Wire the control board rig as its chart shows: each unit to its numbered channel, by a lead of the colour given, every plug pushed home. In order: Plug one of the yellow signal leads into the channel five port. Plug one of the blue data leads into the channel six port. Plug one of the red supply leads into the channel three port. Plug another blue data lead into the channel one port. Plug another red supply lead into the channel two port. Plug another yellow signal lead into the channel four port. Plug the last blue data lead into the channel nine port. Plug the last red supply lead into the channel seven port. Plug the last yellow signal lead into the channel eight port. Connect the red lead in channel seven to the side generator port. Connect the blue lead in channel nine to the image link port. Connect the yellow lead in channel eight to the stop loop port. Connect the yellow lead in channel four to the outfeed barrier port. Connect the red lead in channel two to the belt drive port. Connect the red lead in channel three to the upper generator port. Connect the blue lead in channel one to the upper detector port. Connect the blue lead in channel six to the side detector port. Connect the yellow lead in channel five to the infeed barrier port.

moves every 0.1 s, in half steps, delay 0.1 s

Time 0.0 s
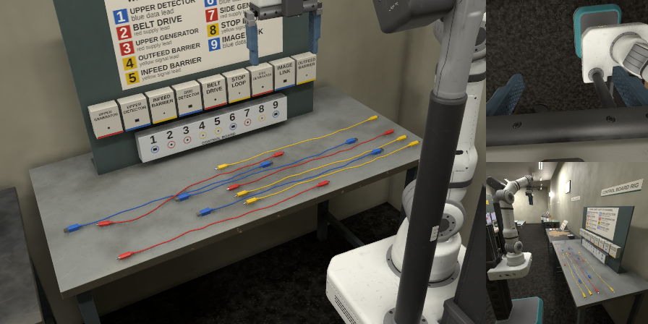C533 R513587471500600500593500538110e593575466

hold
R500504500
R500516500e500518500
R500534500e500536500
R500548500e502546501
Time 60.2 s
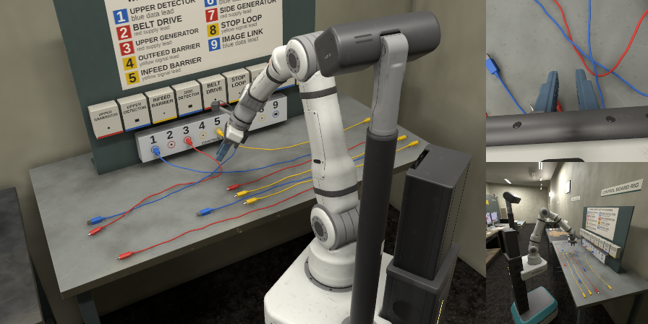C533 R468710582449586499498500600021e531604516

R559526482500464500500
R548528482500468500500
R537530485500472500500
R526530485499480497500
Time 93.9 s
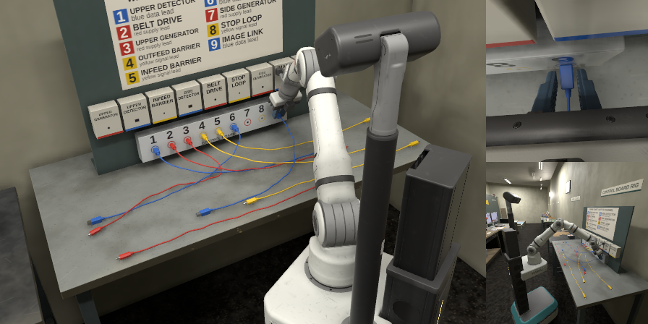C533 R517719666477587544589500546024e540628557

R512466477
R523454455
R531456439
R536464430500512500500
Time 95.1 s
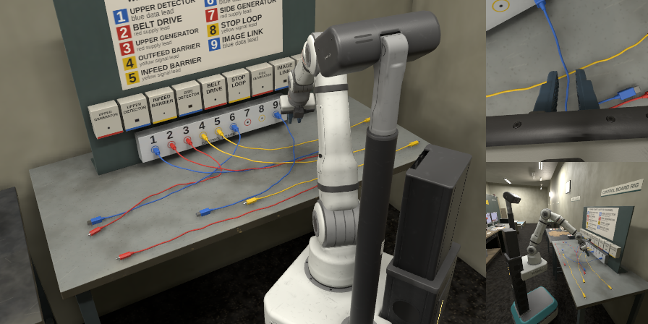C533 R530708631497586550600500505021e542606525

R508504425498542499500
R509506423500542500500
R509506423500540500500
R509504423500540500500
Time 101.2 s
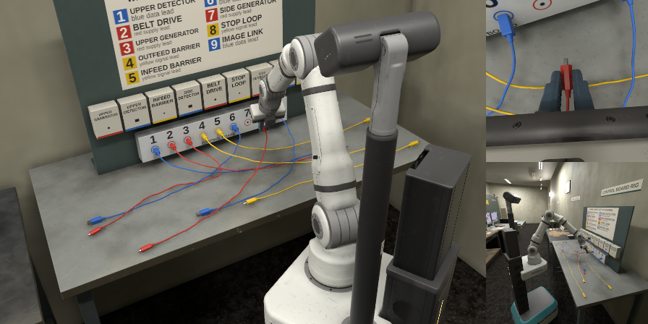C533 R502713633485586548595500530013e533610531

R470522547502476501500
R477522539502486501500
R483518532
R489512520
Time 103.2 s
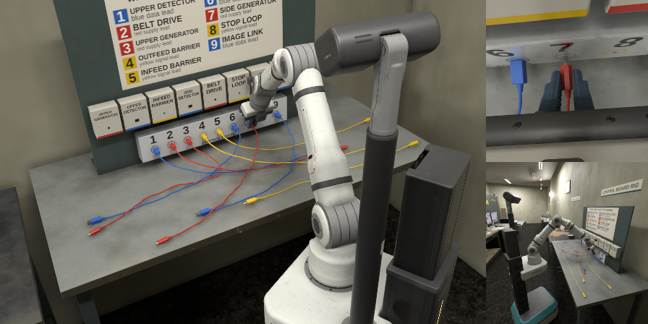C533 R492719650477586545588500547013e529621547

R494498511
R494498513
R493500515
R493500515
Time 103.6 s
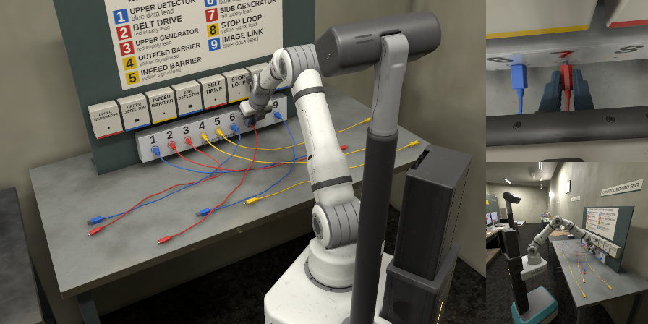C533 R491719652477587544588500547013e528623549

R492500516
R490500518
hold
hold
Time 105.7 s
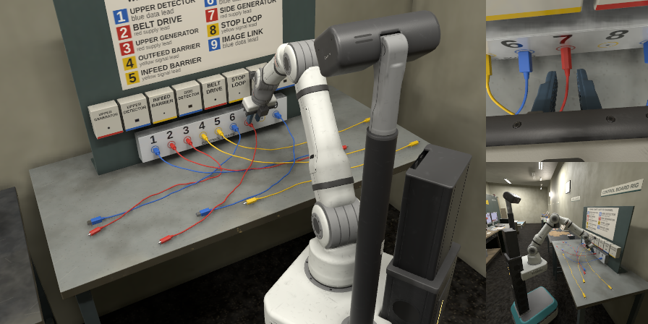C533 R495712645477586545588500547024e531616541

R584482437500528500500
R599492455498532499500
R610498474498534499500
R613502483500534500500
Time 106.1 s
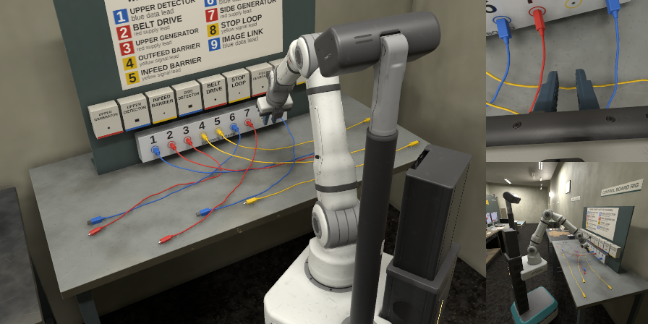C533 R511708632484586548595500531021e537608527

R615504490500534500500
R616504492498534499500
R616504492498534499500
R616504492499536497500
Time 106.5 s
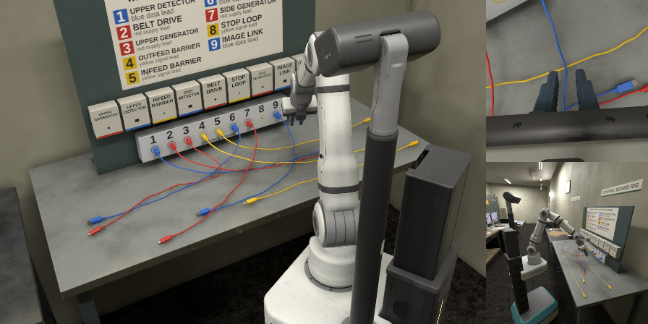C533 R534708630496586550600501507021e543606523

R616504492501536498500
R616504492501534498500
R616504492500534500500
R614504492498536499500
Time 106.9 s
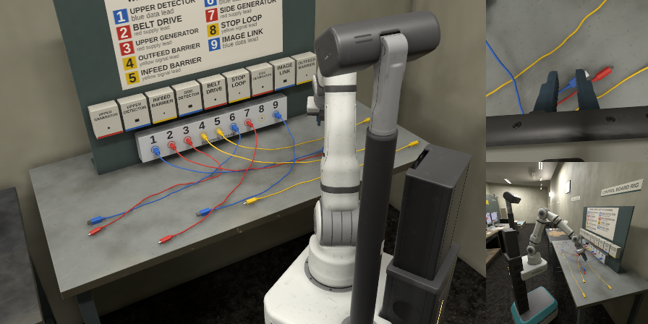C533 R558709628508586550598500483021e549605523

R615504490498536499500
R615506490501534498500
R616506492501534498500
R614508494499534497500
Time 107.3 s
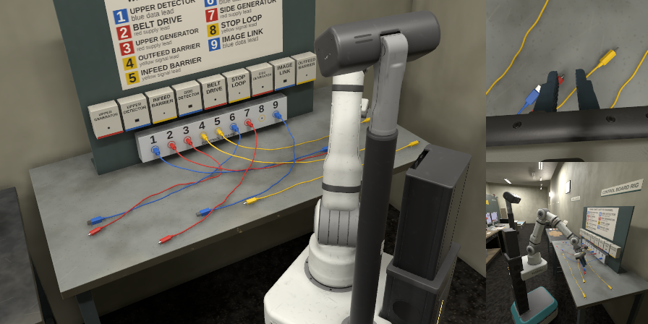C533 R582710626520587546591501459021e555606524

R614512494498534499500
R613518496500534500500
R610524499501534498500
R604528503501534498500
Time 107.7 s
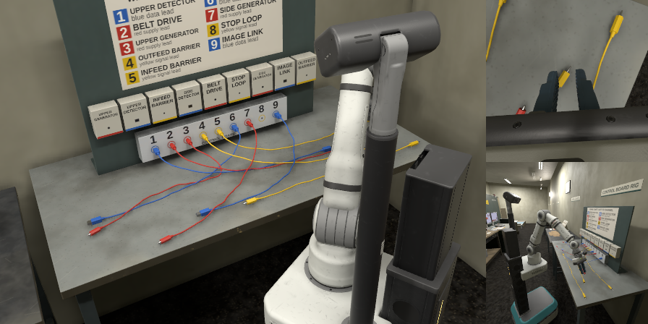C533 R605712625530587539579500438021e562610529

R591528505501530498500
R578528505500526500500
R560522503500518500500
R543518504500510500500
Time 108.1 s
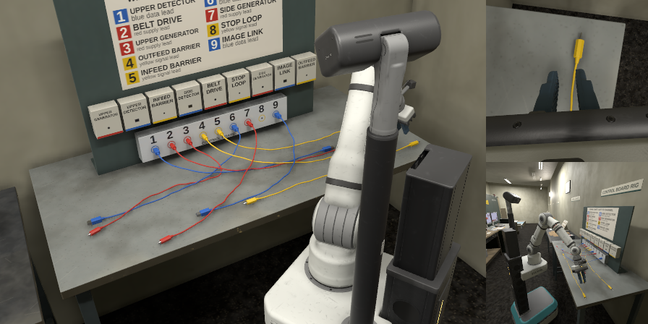C533 R625718626538587532564500423021e570616537

R523508501
R508502501
hold
hold
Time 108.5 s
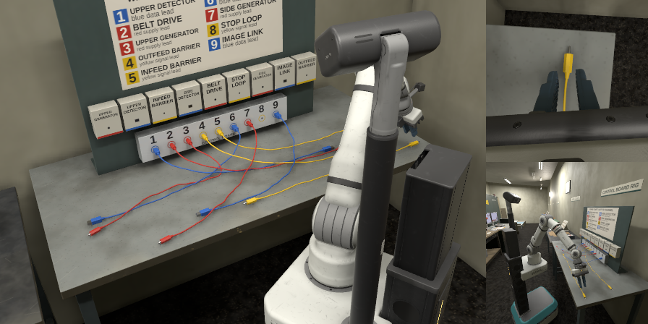C533 R631721626539587530560500420021e573618539

R503514505499506497500
R508528507499514497500
R513540511500520500500
R517542512500520500500
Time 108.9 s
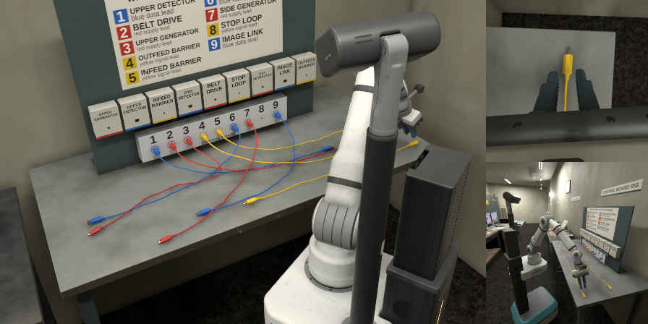C533 R631723627542587528556499417021e574620542

R518540510500516500500
R516536509500510500500
R513526506
R509518503
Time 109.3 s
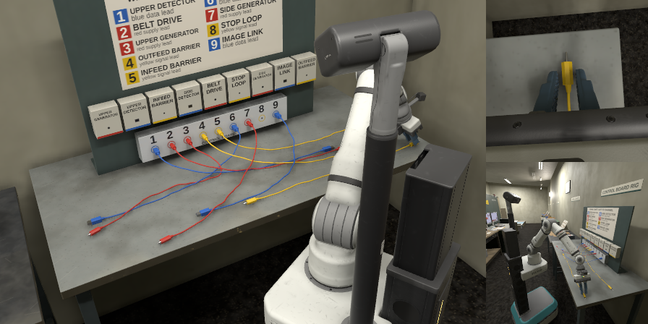C533 R635732629544587523547500412021e577626548

R506510502
hold
hold
R500500500500500500479
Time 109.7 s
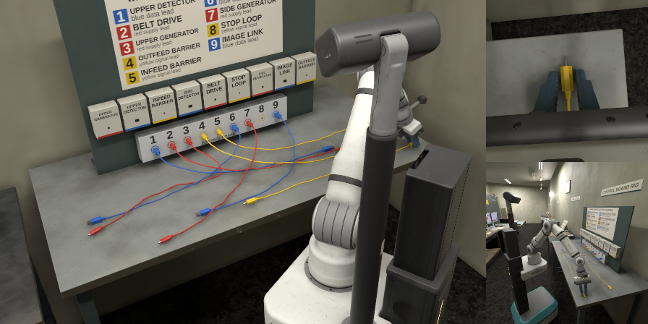C533 R636734630544587523546500411021e578628549

hold
hold
hold
hold
hold
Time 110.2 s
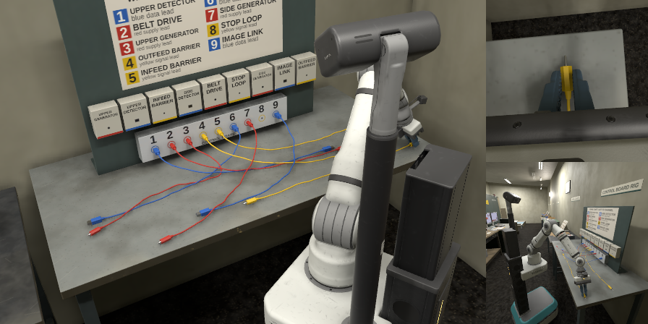C533 R636734630544587523546500411013e578628549

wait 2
R496480501
R487458502500498500500
R473436504500488500500
R460430506500476500500
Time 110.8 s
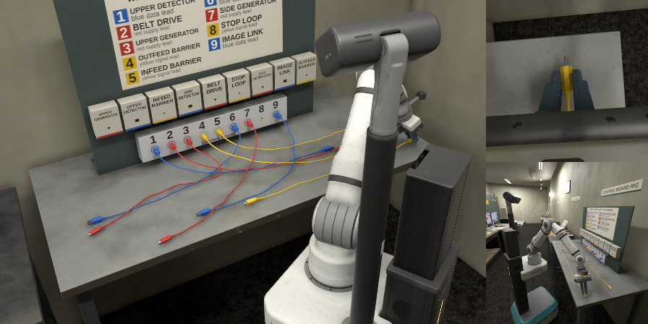C533 R634729630544587524548500412013e577626548

R439430507500468500500
R417436508500464500500
R399452511500462500500
R391472512499460502500
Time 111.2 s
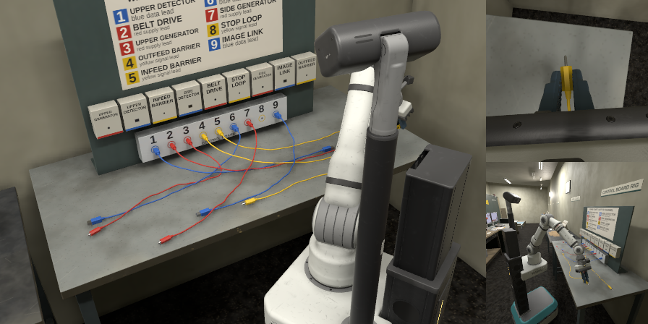C533 R620715632538586533566500425013e569617539

R387488511499460502500
R385494510500462500500
R385498510500462500500
R384498512499462502500
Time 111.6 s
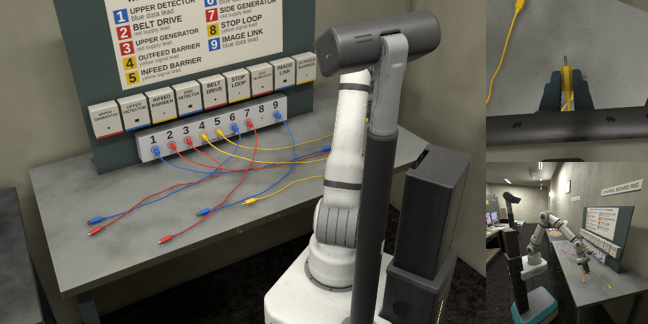C533 R597712633528586542584499446013e561612534

R384498512499460502500
R383498509499460502500
R384498508499462502500
R383498509502462501500
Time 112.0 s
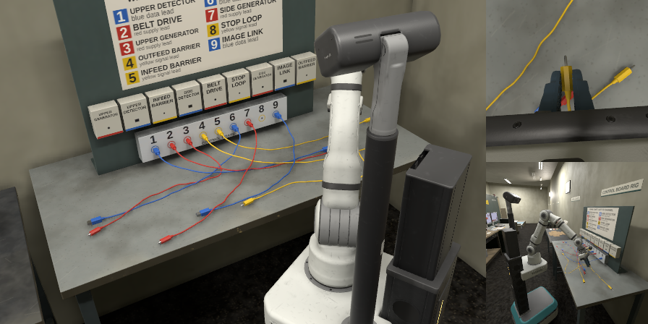C533 R573712635514587548596499472013e554609531

R383498509502460501500
R384498508499460502500
R384498508499460502500
R383498509499462502500
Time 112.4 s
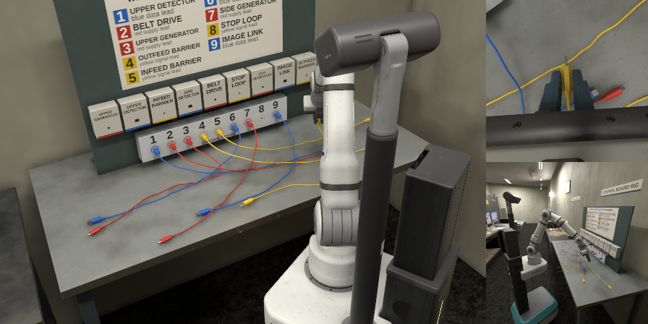C533 R549711637501587550600500499013e548609530

R382500511500462500500
R385504516500460500500
R391512529499460502500
R401522539499464502500
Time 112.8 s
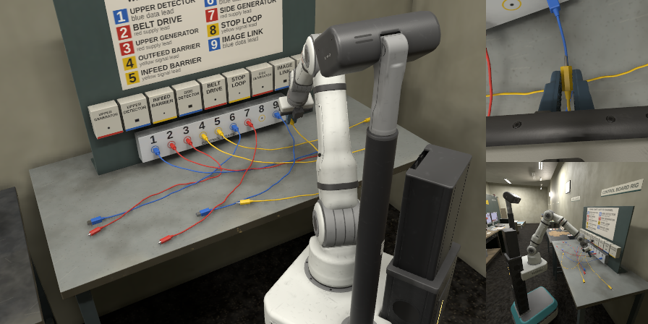C533 R525711639487587548596499527013e542610533

R421528547499470502500
R441530550501476503500
R464528545501486503500
R478522535
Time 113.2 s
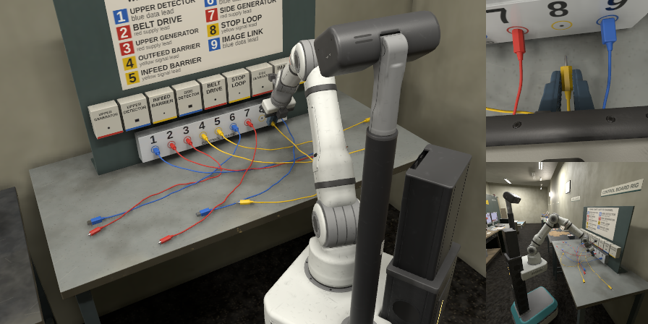C533 R509717649477587544589500546013e537617543

R489512520
hold
hold
hold
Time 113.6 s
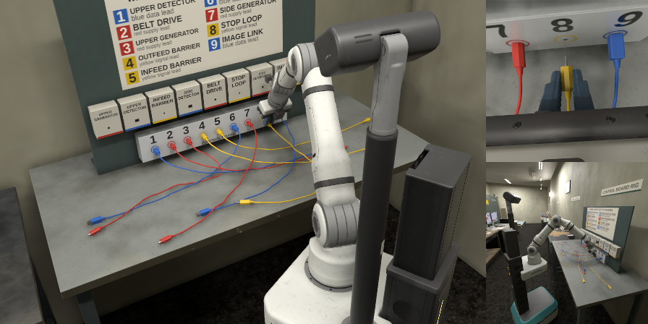C533 R507720652476586544588500547013e536621548

R500500500
R499500504
R497500509
R496500511
R496500511
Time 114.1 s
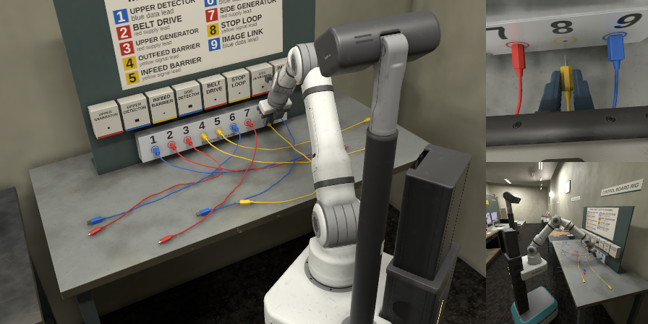C533 R507720653476586544589500546013e535621549

R497500509
R496500511
R494500511
R495500509
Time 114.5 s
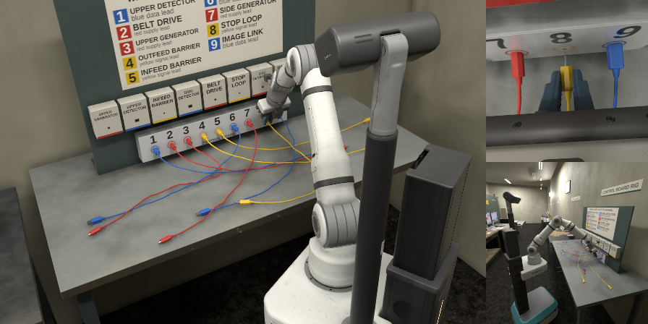C533 R506720655476586544589500547013e535623550

R495498509
R494498511
R494500511
R496500511501500498500
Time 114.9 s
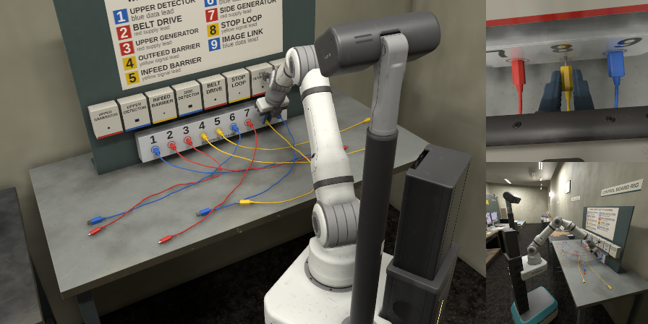C533 R505720657476587544589500546013e534624552

R494500513
R493500515
R493500515
R492500516
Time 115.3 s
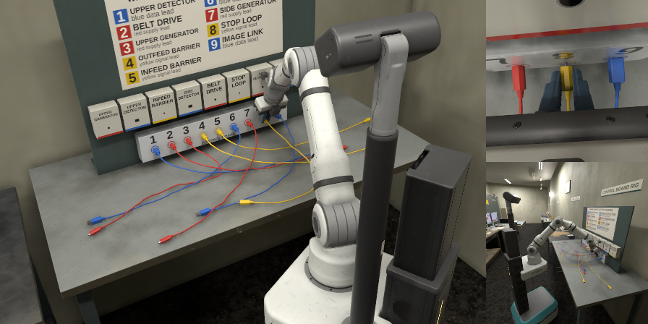C533 R504719659477587544589500547013e534625553

R492500518
R492500516
hold
hold
